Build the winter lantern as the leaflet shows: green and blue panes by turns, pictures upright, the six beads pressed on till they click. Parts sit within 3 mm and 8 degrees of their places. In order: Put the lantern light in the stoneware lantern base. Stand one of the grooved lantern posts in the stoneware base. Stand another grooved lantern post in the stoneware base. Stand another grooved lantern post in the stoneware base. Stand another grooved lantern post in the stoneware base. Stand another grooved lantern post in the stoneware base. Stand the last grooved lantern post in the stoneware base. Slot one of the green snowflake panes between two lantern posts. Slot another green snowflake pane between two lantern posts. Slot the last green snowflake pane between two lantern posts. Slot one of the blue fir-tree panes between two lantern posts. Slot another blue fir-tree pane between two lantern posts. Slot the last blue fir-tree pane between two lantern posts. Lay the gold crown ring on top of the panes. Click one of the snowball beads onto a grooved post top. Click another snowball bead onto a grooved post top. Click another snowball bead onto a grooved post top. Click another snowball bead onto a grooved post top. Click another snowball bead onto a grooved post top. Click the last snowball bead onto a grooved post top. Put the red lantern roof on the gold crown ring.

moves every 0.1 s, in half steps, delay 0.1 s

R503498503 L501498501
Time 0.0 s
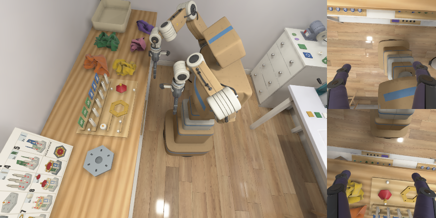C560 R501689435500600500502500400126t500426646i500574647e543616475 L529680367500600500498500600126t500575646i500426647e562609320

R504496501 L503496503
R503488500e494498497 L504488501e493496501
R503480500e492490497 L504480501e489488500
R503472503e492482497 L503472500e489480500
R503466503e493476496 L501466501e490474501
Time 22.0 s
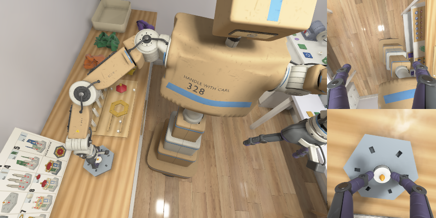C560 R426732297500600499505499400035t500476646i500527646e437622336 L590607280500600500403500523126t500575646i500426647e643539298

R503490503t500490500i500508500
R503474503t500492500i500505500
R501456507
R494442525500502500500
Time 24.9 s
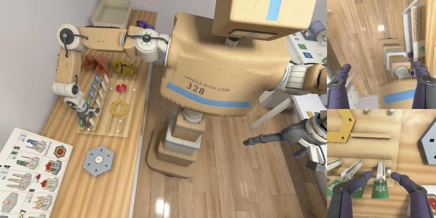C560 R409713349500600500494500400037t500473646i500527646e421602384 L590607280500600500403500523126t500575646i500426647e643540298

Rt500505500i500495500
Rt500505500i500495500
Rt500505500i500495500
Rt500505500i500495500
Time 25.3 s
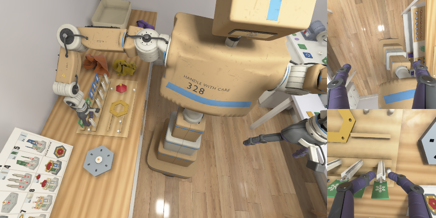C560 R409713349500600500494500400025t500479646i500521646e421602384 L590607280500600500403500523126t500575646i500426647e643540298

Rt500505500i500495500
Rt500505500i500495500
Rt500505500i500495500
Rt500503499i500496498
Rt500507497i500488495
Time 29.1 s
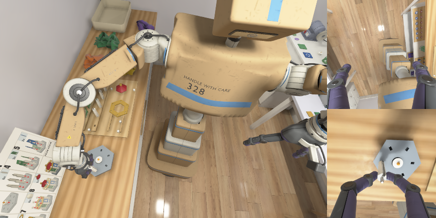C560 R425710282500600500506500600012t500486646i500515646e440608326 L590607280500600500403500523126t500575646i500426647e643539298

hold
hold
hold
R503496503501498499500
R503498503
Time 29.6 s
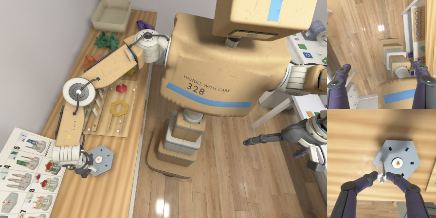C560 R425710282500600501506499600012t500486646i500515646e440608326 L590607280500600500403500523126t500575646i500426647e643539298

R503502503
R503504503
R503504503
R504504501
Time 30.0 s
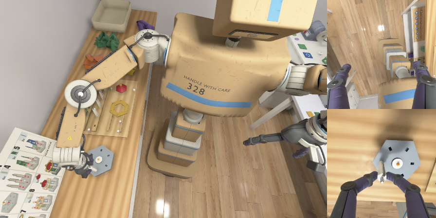C560 R425711282500600501505499600012t500486646i500515646e441609325 L590607280500600500403500523126t500575646i500426647e643539298

R504506501
R503506503
R503504503
R503502503
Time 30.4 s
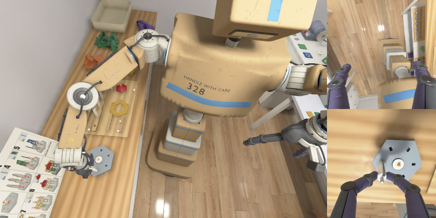C560 R425714282501600501505499600012t500486646i500515646e442611324 L590607280500600500403500523126t500575646i500426647e643539298

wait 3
Rt500507497i500489496
R503494503t500501500i500499500
R503492503t500498500i500502500
Rt500496500i500504500
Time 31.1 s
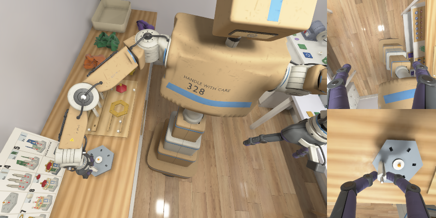C560 R425714282500600501505499600014t500485646i500516646e442612324 L590607280500600500403500523126t500575646i500426647e643539298

R503494503t500491500i500508500
R503490503t500492500
R504474504
R503456506i500501500
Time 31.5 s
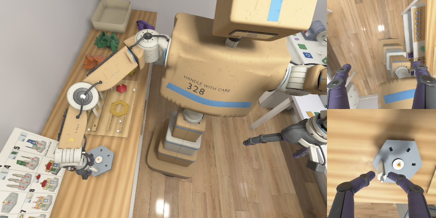C560 R425712282500600501505499600030t500476646i500523647e441609325 L590607280500600500403500523126t500575646i500426647e643539298

R501446513501500499500
R500444525
R494454557
R488468588
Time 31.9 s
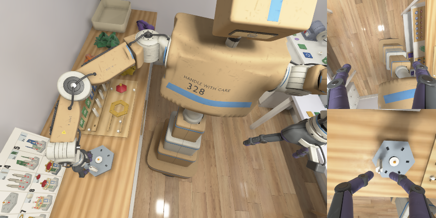C560 R424703285501600501505499600032t500475646i500524647e436603329 L590607280500600500403500523126t500575646i500426647e643539298

R485480605
R483490612
R483496617
R485496613
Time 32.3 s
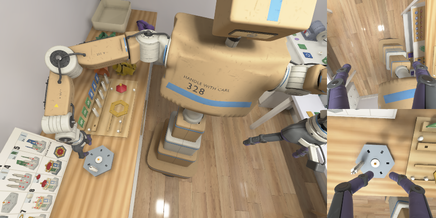C560 R421698307500600501505499600032t500475646i500524647e424598351 L590607280500600500403500523126t500575646i500426647e643539298

R483496617500500500500
R482496616
R482496616500502500500
R482496616
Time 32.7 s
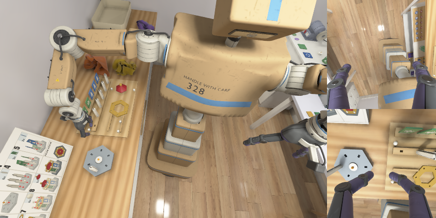C560 R417698331500600500505500600032t500475646i500524647e421599376 L590607280500600500403500523126t500575646i500426647e643540298

R483500614
R483506612
R485518596
R491530571
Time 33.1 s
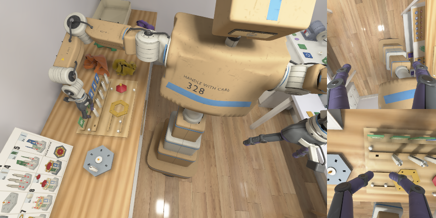C560 R412700359500600500506500600032t500475646i500524647e427601403 L590607280500600500403500523126t500575646i500426647e643540298

R495542541
R498546516499500501500
R501540504
R503532503
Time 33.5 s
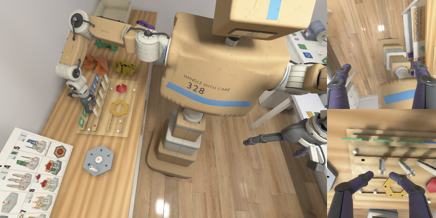C560 R411710367500600500506500600032t500475646i500524647e426601401 L590607280500600500403500523126t500575646i500426647e643540297

R503518503
hold
hold
hold
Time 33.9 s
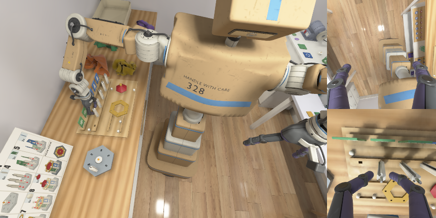C560 R411713367500600500506500600032t500475646i500524647e425601400 L590607280500600500403500523126t500575646i500426647e643540297

hold
hold
R501496499
R503498497
hold
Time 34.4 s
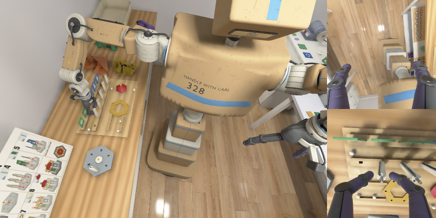C560 R411713366500600500506500600032t500475646i500524647e425601400 L590607280500600500403500523126t500575646i500426647e643540297

hold
hold
R501496504t500505500i500495500
R500496506e496496493
Rt500505500i500495500e494494489
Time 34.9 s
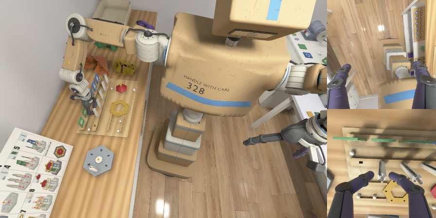C560 R410714367500600500506500600027t500478646i500522647e425601399 L590607280500600500403500523126t500575646i500426647e643540297

Rt500505500i500495500
Rt500505500i500495500
Rt500505500i500495500
Rt500502500i500498500
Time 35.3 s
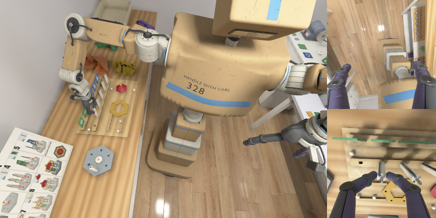C560 R410714367500600500506500600015t500484646i500516647e425600398 L590607280500600500403500523126t500575646i500426647e643540297

Rt500505498i500492497
Rt500510496i500484493
R503494500t500514494i500478490
R503476500500502500500t500513494
R504458496500506500500t500514494
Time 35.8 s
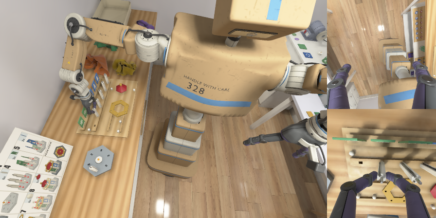C560 R410713367500600500506500600012t500485646i500514646e425600400 L590607280500600500403500523126t500575646i500426647e643540297

R512452477500520500500
R522458451500538500500
R530472420500560500500
R538484399501578501500
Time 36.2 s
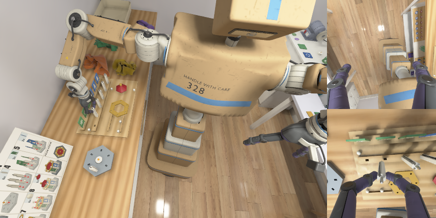C560 R413704359500600500528500596012t500486646i500514646e424600397 L590607281500600500403500523126t500575646i500426647e643540297

R541494390501584499500
R542498389500586500500
R543500390500588500500
R542500394500588500500
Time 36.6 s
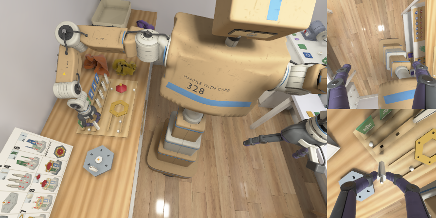C560 R420703337500600500574500567012t500486646i500514646e421601380 L590607280500600500403500523126t500575646i500426647e643540297

R542498392500588500500
R542500389499588501500e521508390
R541500393499586501500e529510396
R539500397499582501500e538516401
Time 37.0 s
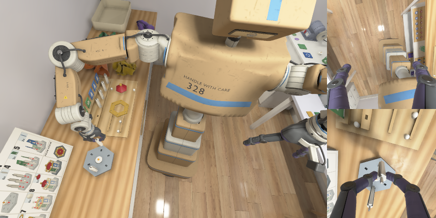C560 R429704313500600501600500507012t500486646i500514646e423603356 L590607280500600500403500523126t500575646i500426647e643540298

R539508406499576499500e543524410
R532514421497564500500e543524424
R519520454499540501500
R510522479499520501500
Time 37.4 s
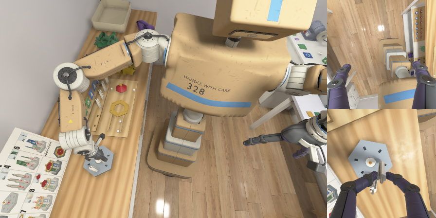C560 R437707290500600501586500449012t500486646i500514646e433608335 L590607280500600500403500523126t500575646i500426647e643540298

R504512496
R501502501
hold
hold
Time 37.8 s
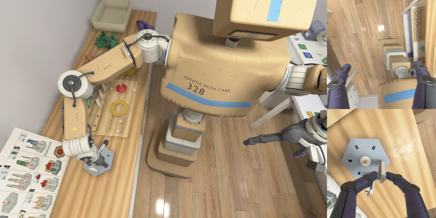C560 R437710289500600500583500445012t500486646i500514646e434610333 L590607280500600500403500523126t500575646i500426647e643539298

hold
hold
hold
R501494504
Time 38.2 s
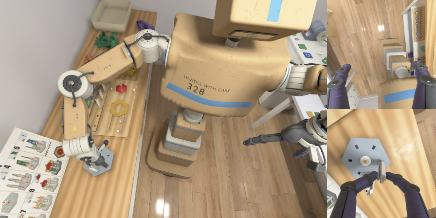C560 R437710289500600500584500445012t500486646i500514646e434610334 L590607280500600500403500523126t500575646i500426647e643539298

hold
R503496503
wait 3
R504498504
R504500504499498499500
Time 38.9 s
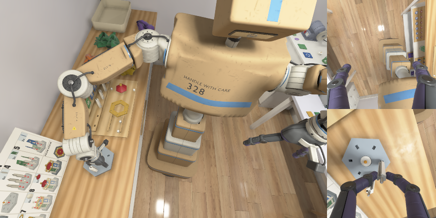C560 R437710289500600500584500445012t500486646i500514646e434610334 L590607280500600500403500523126t500575646i500426647e643539298

R504502501
R504504501
R503504503
R503506503
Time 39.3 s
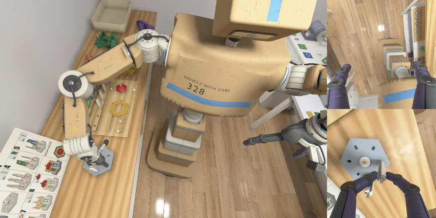C560 R438712289501600500584499446012t500486646i500514646e434611334 L590607280500600500403500523126t500575646i500426647e643539298

R503506503
R503506503
R501506501
hold
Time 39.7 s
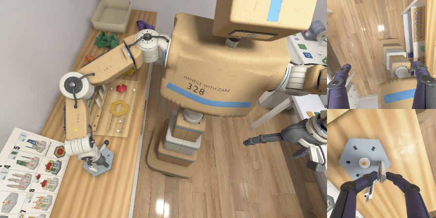C560 R438714289501600500584499446012t500486646i500514646e434612334 L590607280500600500403500523126t500575646i500426647e643539298

R504498501
hold
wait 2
R501496501t500507497i500489496
Rt500499500i500499500
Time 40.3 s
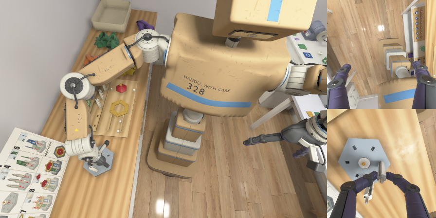C560 R438714289501600500584499446012t500486646i500514646e435612334 L590607280500600500403500523126t500575646i500426647e643539298

R501494501t500498500i500502500
Rt500496500i500504500
R503494503t500492500i500508500
R503490503i500508500
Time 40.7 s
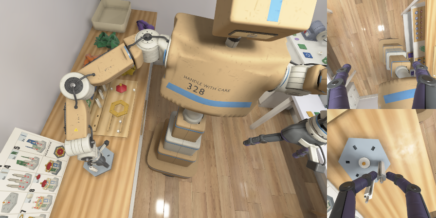C560 R438714289501600500584499446018t500483646i500517647e435612334 L590607280500600500403500523126t500575646i500426647e643539298

R503474503i500505500
R503458503
R500448511501504501500
R497444525501508501500
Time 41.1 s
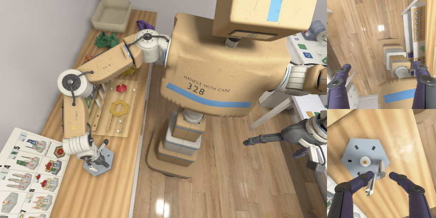C560 R438709289501600499584499446031t500476646i500524647e433609335 L590607280500600500403500523126t500575646i500426647e643539298

R487452555501516499500
R478468586501526499500
R474480602500532500500
R472490611501534499500
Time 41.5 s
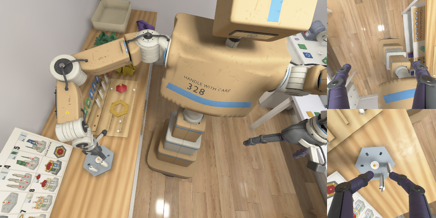C560 R434700300500600499576500436032t500476646i500524647e426604347 L590607280500600500403500523126t500575646i500426647e643540298

R471494613501536499500
R472496611501536499500
R472496611501536499500
R472496611501536501500
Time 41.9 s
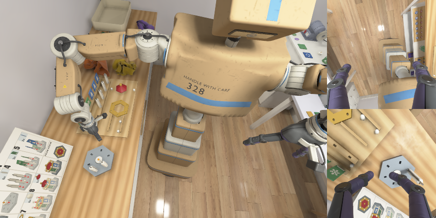C560 R428699325500600499556499417032t500476646i500524647e421602371 L590607280500600500403500523126t500575646i500426647e643540298

R472496611501536501500
R472496614501536499500
R471496613501536499500e530484596
R472496609500534500500
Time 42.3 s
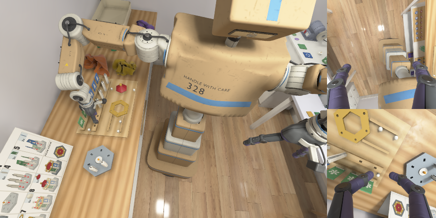C560 R420698353500600500528500404032t500475646i500524647e425597400 L590607280500600500403500523126t500575646i500426647e643540298

R472500609500534500500
R472504611500534500500
R476518593501530501500
R482530571501522501500e514508523
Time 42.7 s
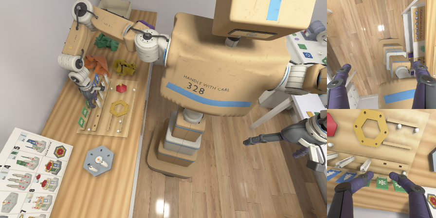C560 R414700377501600500502500400032t500475646i500524647e433594414 L590607280500600500403500523126t500575646i500426647e643540298

R491540540500512500500
R497546514499506501500
R500542506
R503532503
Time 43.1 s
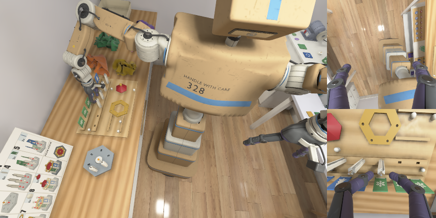C560 R411710384500600500493500400032t500475646i500524647e432598413 L590607280500600500403500523126t500575646i500426647e642540297

R504518501
hold
hold
R501496501
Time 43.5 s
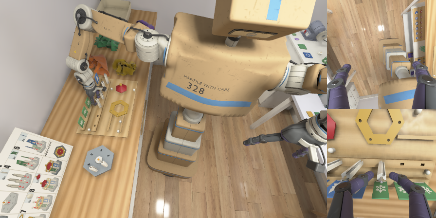C560 R412713384500600500493500400032t500475646i500524647e431598411 L590607280500600500403500523126t500575646i500426647e643540297

Rt500505500i500495500
hold
R503498500t500505500i500495500
Rt500505500i500495500
Rt500505500i500495500
